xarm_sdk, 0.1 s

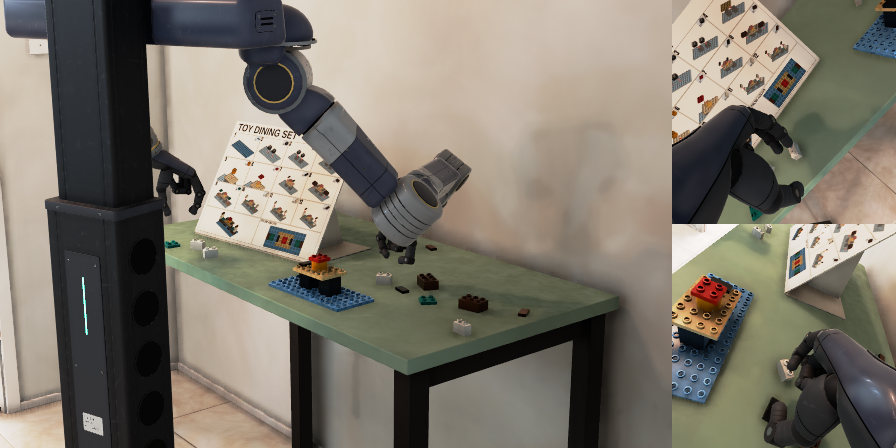R 460 -208 820, -15 7 -99, 44 90 0, 25, tips 16 19 106, 16 75 108, 6 43 74, -10 40 66, -21 39 59. L 382 289 887, 0 0 -100, -82 57 0, 41, tips 15 -18 124, 24 -75 126, 7 -75 126, -10 -40 66, -21 -39 60. Base. Camera -1294 -1235 1413, 81 54 -24, 55 -83 -1
right.set_servo_cartesian([460.0, -208.3, 819.8, -180.0, -9.7, 153.7])
right.set_gripper_position(218)
right.move_thumb(15.9, 19.4, 106.0)
right.move_index(16.3, 74.5, 107.6)
right.move_middle(6.4, 43.4, 74.0)
right.move_ring(-9.7, 40.2, 66.0)
right.move_little(-21.4, 39.3, 59.4)
left.set_servo_cartesian([381.5, 289.2, 886.6, 180.0, -0.1, -124.8])
left.set_gripper_position(364)
left.move_thumb(14.6, -18.4, 124.4)
left.move_index(23.6, -74.5, 125.6)
left.move_middle(6.7, -74.7, 125.7)
left.move_ring(-9.8, -40.0, 66.3)
left.move_little(-21.2, -38.9, 59.8)
base.move(0.0, 0.0, 0.0)

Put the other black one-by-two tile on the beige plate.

right.set_servo_cartesian([464.4, -220.6, 798.8, -179.9, -9.8, 145.9])
right.set_gripper_position(221)
right.move_index(15.9, 74.9, 107.4)
right.move_middle(6.4, 44.0, 73.4)
right.move_ring(-9.8, 40.1, 65.6)
right.move_little(-20.7, 38.8, 59.5)
left.set_servo_cartesian([381.5, 289.5, 886.2, 180.0, -0.1, -124.8])
left.set_gripper_position(369)
left.move_thumb(14.6, -18.6, 124.4)
left.move_index(23.0, -75.0, 125.5)
left.move_middle(6.6, -75.1, 125.6)
left.move_ring(-9.8, -40.0, 66.0)
left.move_little(-21.4, -39.3, 59.5)
base.move(-0.1, 0.0, 0.0)
